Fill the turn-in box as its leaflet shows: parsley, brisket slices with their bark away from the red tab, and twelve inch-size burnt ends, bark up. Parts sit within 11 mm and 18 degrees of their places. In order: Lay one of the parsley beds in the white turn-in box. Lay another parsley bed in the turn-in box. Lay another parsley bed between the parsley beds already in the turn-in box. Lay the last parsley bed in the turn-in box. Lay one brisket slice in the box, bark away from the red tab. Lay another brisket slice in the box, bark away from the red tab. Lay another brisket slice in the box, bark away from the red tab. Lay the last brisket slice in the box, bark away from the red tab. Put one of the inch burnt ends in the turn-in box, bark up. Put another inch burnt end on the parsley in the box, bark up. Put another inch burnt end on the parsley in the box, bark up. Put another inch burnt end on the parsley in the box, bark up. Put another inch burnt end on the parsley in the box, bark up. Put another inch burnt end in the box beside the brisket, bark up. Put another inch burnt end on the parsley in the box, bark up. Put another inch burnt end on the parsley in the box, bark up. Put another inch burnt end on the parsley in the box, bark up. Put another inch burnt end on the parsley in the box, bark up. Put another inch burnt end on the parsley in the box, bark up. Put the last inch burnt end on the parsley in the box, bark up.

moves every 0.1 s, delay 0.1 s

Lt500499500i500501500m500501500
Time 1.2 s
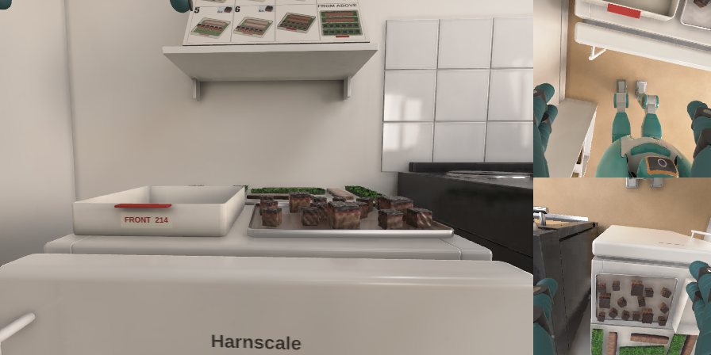C504 R541455303499600501401499490126t500425646i512574647m488574647e606423273 L462464303500600500599500511126t500575645i512426647m488426647e399423268 E494505

L491502498501499500500t500491500i500509500m500509500
L477504494502497500500t500488500i500512500m500512500
L462507491502495500500t500489500i500511500m500511500
L451509489503494501500t500492500i500511500m500511500
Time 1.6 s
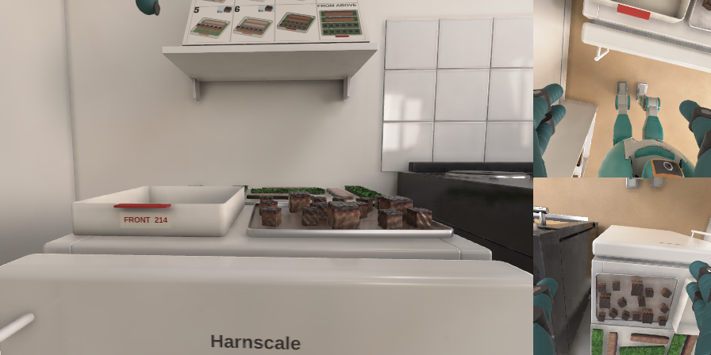C504 R541455303499600501401499490126t500425646i512574647m488574647e606423273 L452466301500600502599500515109t500564646i512438647m488438647e390425263 E494505

L447510488504493501500t500493500i500511500m500511500e462514463
L446509487504493501500t500494500i500511500m500511500
L447509487504493501500t500494500i500511500m500511500
L447510487503493502500t500494500i500510500m500510500
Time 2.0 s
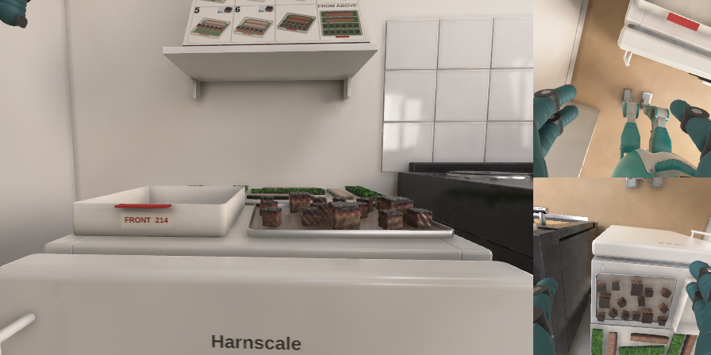C504 R541455303499600501401499490126t500425646i512574647m488574647e606423273 L429471296499600509597499526089t500556646i512450647m488450647e374433246 E494505

L446510487503493502500t500493500i500504500m500504500
L446510488504493502500t500492500i500504500m500504500
L446510488504493502500t500500499i500501500m500501500
L446510487503493502500t500496500i500507500m500507500
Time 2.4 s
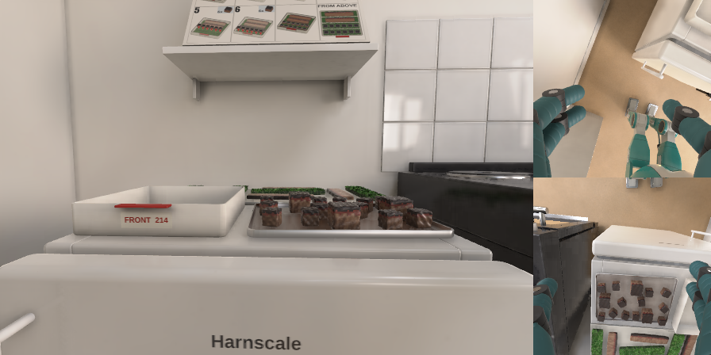C504 R541455303499600501401499490126t500425646i512574647m488574647e606423273 L405475291495599514593500536076t500549646i512456647m488456647e365443227 E494505

L447509487503493502500t500498500i500501500m500501500
L447509488504493502500t500495500
L447510488504494502500t500494500i500503500m500503500e497519466
L446510487503493503500t500487499i500509499m500509499e498521470
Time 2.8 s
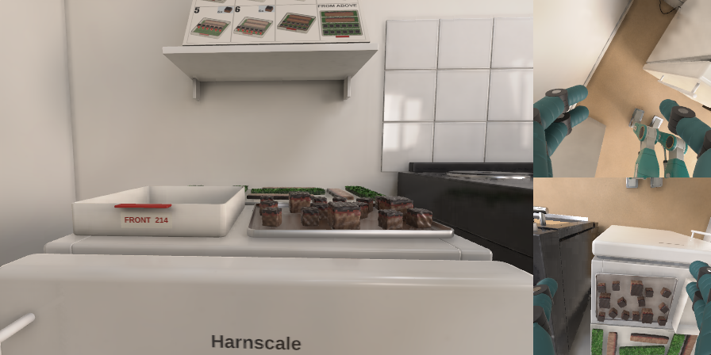C504 R541455303499600501401499490126t500425646i512574647m488574647e606423273 L381480285492598518589499545070t500545646i512458647m488458647e362452210 E494505

L446510487503493503500t500499500i500499500m500499500
L447510488503493503500
L453509489503494503500i500494500m500494500
L462507491503495502500
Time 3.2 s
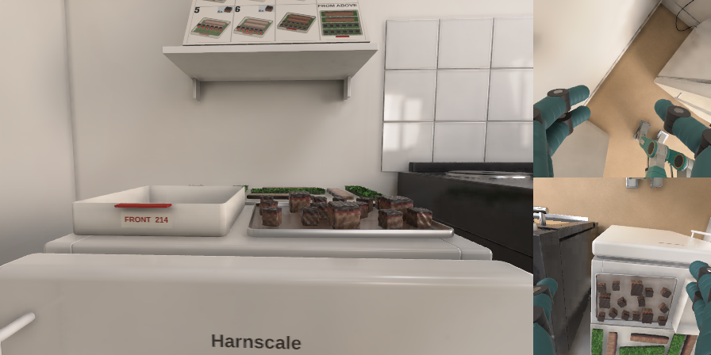C504 R541455303499600501401499490126t500425646i512574647m488574647e606423273 L358484280486597522584500554068t500543646i512458647m488458647e363457199 E494505

L476504494
L491501498501499501500
L499500500500499501500
hold
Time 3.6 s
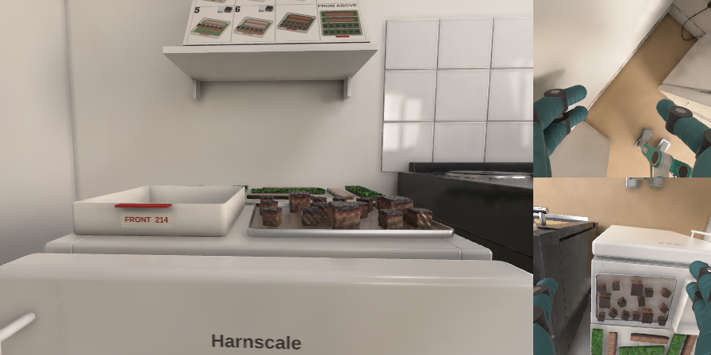C504 R541455303499600501401499490126t500425646i512574647m488574647e606423273 L352485278485596523583500556069t500544646i512457647m488457647e363458197 E494505

hold
B501499496
B505497487
B511493474
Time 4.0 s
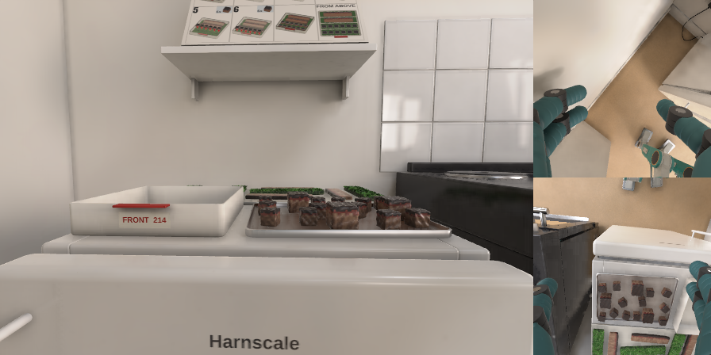C504 R541455303499600501401499490126t500425646i512574647m488574647e606423274 L352485278485596523583500556070t500544646i512457647m488457647e364458197 E494505

B516489462
B520486450
B524483441
B527481434
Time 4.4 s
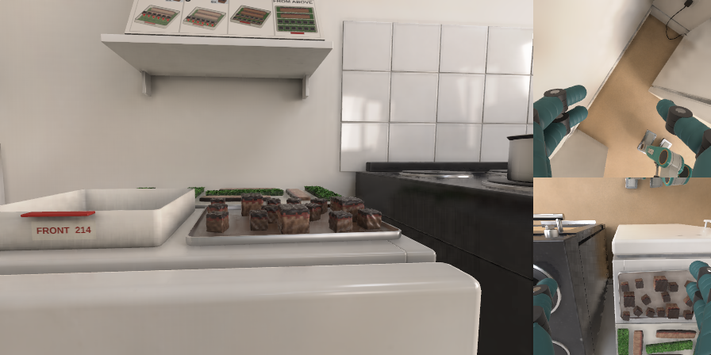C504 R541455303499600501401499490126t500425646i512574647m488574647e606423274 L352485278485596523583500556070t500544646i512457647m488457647e364458197 E494505

B528479429
B529478426
B529478426
B528479428
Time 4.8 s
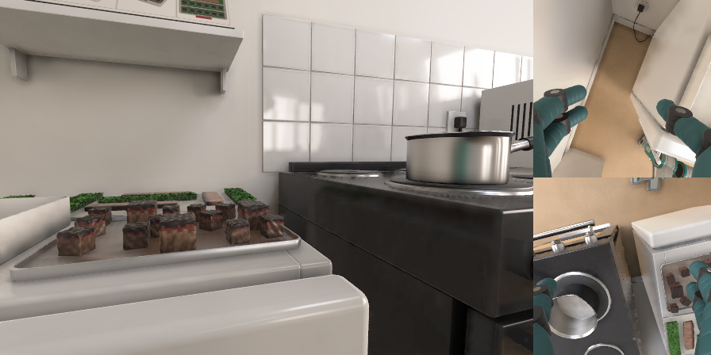C504 R541455303499600501401499490126t500425646i512574647m488574647e606423273 L352485278485596523583500556070t500544646i512457647m488457647e363458197 E494505

B527480432
B525482438
B521485447
B517488457
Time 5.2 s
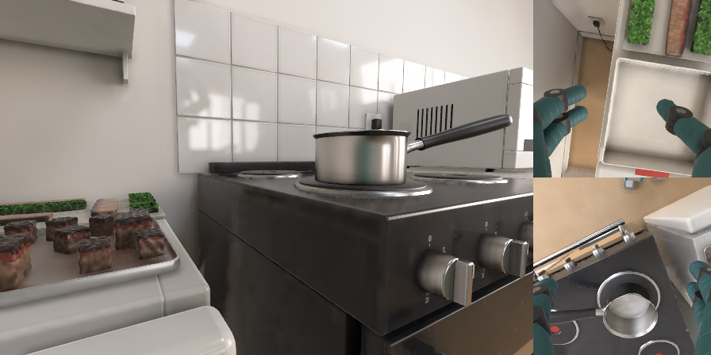C504 R541455303499600501401499490126t500425646i512574647m488574647e606423273 L352485278484596522583500556070t500544646i512457647m488457647e363458197 E494505

B512492469
B507495482
hold
hold
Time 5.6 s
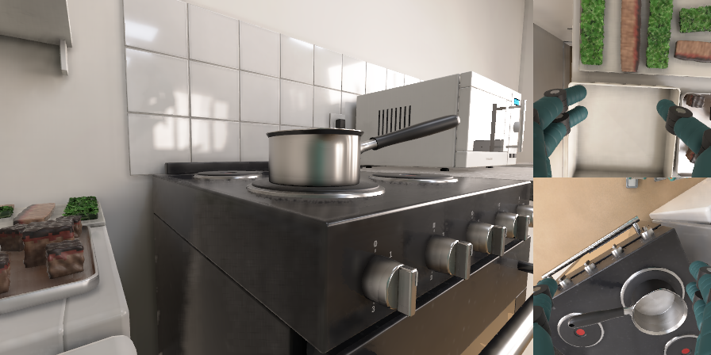C504 R541455303499600501401499490126t500425646i512574647m488574647e606423273 L352485278484596522583500556070t500544646i512457647m488457647e363458197 E494505

hold
hold
hold
hold
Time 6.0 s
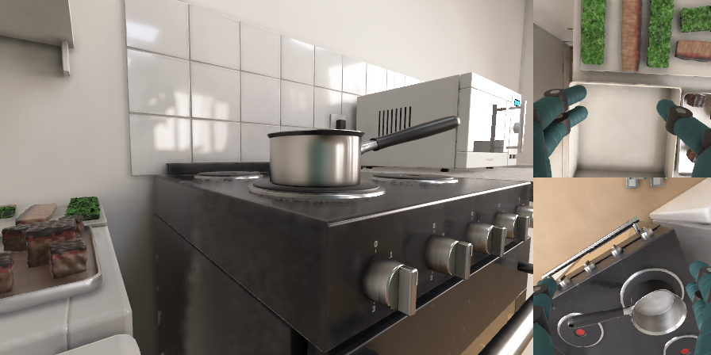C504 R541455303499600501401499490126t500425646i512574647m488574647e606423273 L352485278485596523583500556070t500544646i512457647m488457647e363458197 E494505

hold
hold
E511499
E536498
E569496
